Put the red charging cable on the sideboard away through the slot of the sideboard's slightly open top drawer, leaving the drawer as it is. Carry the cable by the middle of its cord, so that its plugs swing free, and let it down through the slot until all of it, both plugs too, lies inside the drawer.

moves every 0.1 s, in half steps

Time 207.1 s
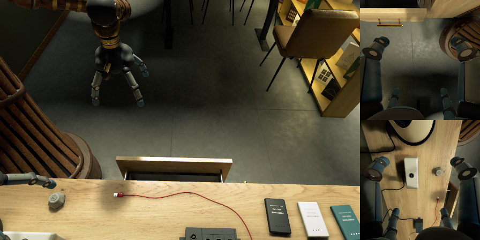C552 R401637286500600500572500569195t500390679i609500679m500609679r391500679e302577253 L449644402500600500428500431196t500610679i610500679m500390679r390500679e431615496

R497498501 L497498501
Li503500499r497500499
Li513500495r487500495
Li523500489r477500489
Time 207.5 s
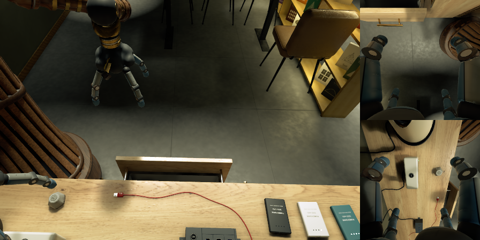C552 R401637286500600500572500569195t500390679i609500679m500609679r391500679e302577253 L449644402500600500428500431196t500610679i618500676m500390679r382500676e431615496

Li529500483r471500483
Li523500484r477500484
Li512500490r488500490
Li505500495r495500495
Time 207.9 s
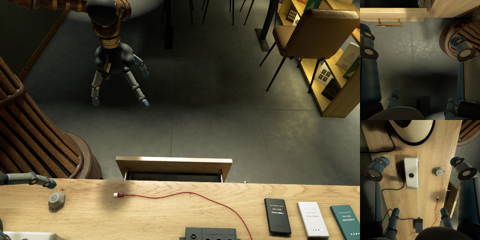C552 R401637286500600500572500569195t500390679i609500679m500609679r391500679e302577253 L449644402500600500428500431196t500610679i641500662m500390679r359500662e431615496

Li505500496r495500496
Li505500495m500501500r495500495
L497498497496498498500t500494500m500506500
L499496493490496493500t500488500m500512500
L501496492484496491500t500488500m500512500
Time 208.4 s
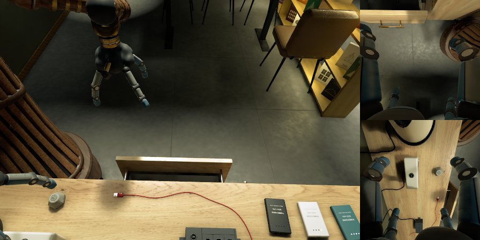C552 R401637286500600500572500569195t500390679i609500679m500609679r391500679e302577253 L450644401502600496429499430186t500603679i641500662m500397679r359500662e429616497

L502496490477494488500t500491500m500511500
L503494488473490486500t500494500m500511500
L503494488470490485500t500495500m500511500
L506496487468490484500t500495500m500511500
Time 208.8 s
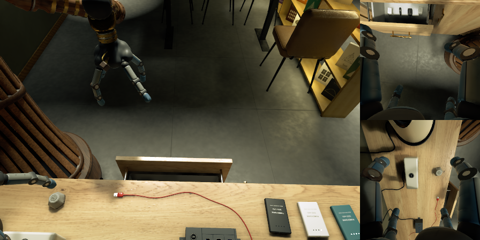C552 R401637286500600500572500569195t500390679i609500679m500609679r391500679e302577253 L451643398512597478433491427161t500592679i640500662m500412679r360500662e420625502

L506496485468490484500t500493500m500511500
L505496485468490484500t500492500m500511500
L505496485468488484500t500492500m500511500
L505496485470488485500t500492500m500512500
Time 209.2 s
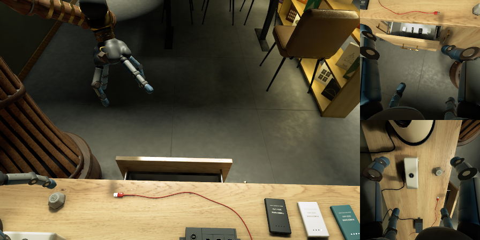C552 R401637286500600500572500569195t500390679i609500679m500609679r391500679e302577253 L454642393526586457437481424138t500583679i640500662m500425679r360500662e405639505

L505498485470490483500t500492500m500512500
L505498485469490482500t500492500m500512500
L506498485468490484500t500492500m500512500
L506498485468490484500t500492500m500512500
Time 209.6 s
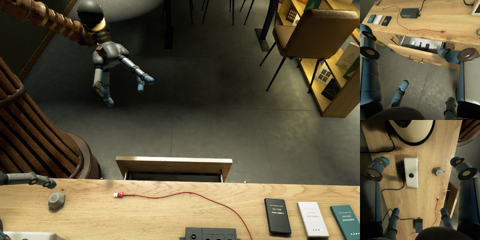C552 R401637286500600500572500569195t500390679i609500679m500609679r391500679e302577253 L456641389539570440441470425114t500573679i640500662m500439679r360500662e385656501

L505498485468488484500t500489500m500512500
L505498485470488485500t500488500m500513498e402556459
L506498485472490484500t500488500m500513493e412538472
L506500487472490484500t500487499m500512489e414532471
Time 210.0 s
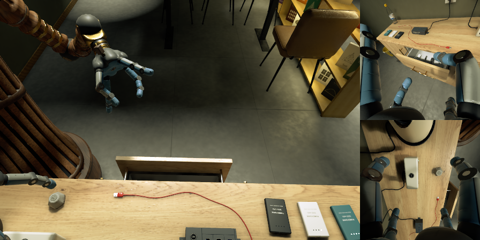C552 R401637286500600500572500569195t500390679i609500679m500609679r391500679e302577253 L459640385552549430442460429084t500559679i640500662m500455677r360500662e362668493

L506500485471490485500t500487499m500511486e418524473
L506498485471490485500t500487495m500511491e429514482
L505500485470490485500t500488491m500511495e436506492
L505502483470490485500t500490488m500503498e443504495
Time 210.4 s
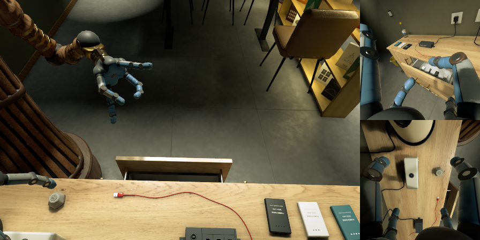C552 R401637286500600500572500569195t500390679i609500679m500609679r391500679e302578253 L461640382562526426443451434052t500542674i640500662m500470664r360500662e345672489

L507502484470490485500t500489489m500504499
L512500477471492485500t500489493
L528498460481494489500m500503500
L544498443t500495500m500501500
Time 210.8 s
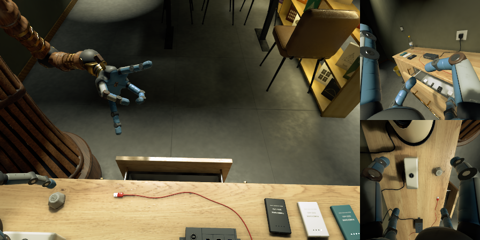C552 R401637287500600500572500569195t500390679i609500679m500609679r391500679e302577253 L465639376568505427442444441035t500528663i640500662m500473663r360500662e339675484

L551498439509504500500t500502501i504500497m500508496r496500497
L550498445519508502500t500506500i506500495m500501500r494500495e570530395
R496498500 L536500461519508502500t500499499m500499501
L521500477513506501500t500496499
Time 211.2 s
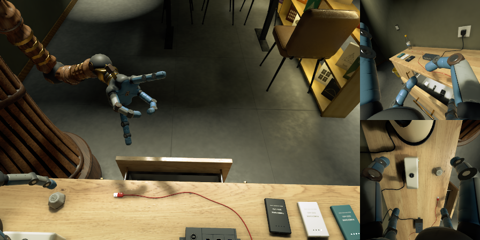C552 R401637286500600500572500569195t500390679i609500679m500609679r391500679e302577253 L476640363565512425439450439035t500531663i645500659m500476662r355500659e351681463

L515500485510504502500i501500499
L515498485510502502500
L516500483511502500500
L514504482511504500500
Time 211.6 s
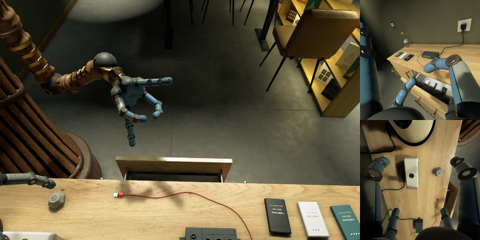C552 R400637286500600500572500569195t500390679i609500679m500609679r391500679e302577253 L480640360563518424437454437032t500526663i645500659m500474663r354500658e354683444

L514504482510504502500
L520502478512504503500i502500498
L526502474516506503500
L532502472517506501500
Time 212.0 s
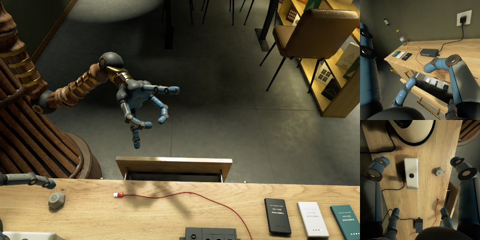C552 R400637286500600500572500569195t500390679i609500679m500609679r391500679e302577253 L485642355559526423435460436032t500526663i644500659m500474663r354500658e356680413

L534502471519506502500
L544508465524510504500
L558512453529512504500
L564514447533514504500
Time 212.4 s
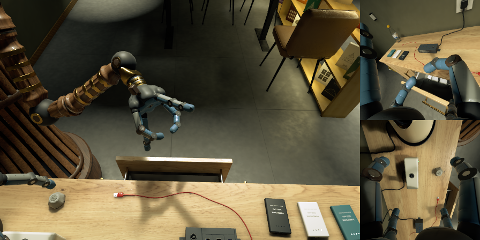C552 R400637286500600500572500569195t500390679i609500679m500609679r391500679e302577253 L495645346552540425430470435032t500526663i644500660m500474663r354500658e370671392

L564516447533514504500
L562518448533512504500
L562520448533512504500e577444468
L560522448534512502500
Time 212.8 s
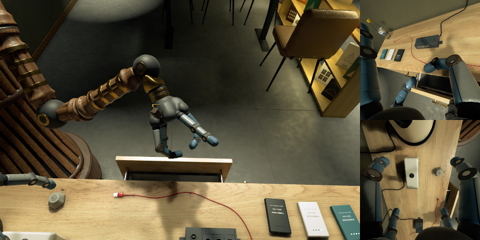C552 R400637286500600500572500569195t500390679i609500679m500609679r391500679e302577253 L510650334543560432423485438032t500526663i644500660m500474663r354500658e388657381

L560526448534514502500
L560528443534514502500
L558528442533512504500
L554528445531512503500
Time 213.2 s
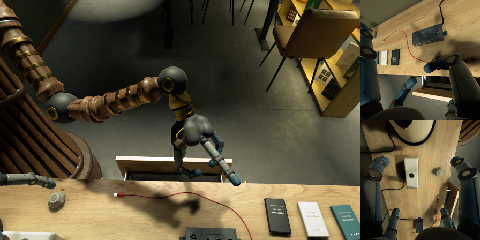C552 R401637286500600500572500569195t500390679i609500679m500609679r391500679e302577253 L524656322534577446416498445032t500526663i644500660m500474663r354500658e405642376

L552526446530512500500
L546526450528510501500
L537524455524510500500
L529518464518508499500
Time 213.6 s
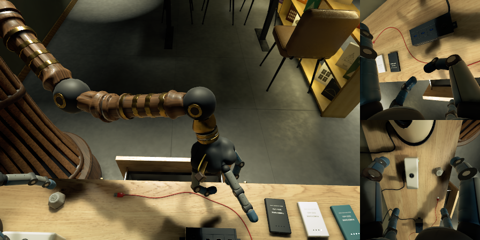C552 R401637286500600500572500569195t500390679i609500679m500609679r391500679e302577253 L535663312528588461411508454032t500526663i644500660m500474663r354500658e419624374

L517512475513504499500
L506508485
L497504492501500498500
hold
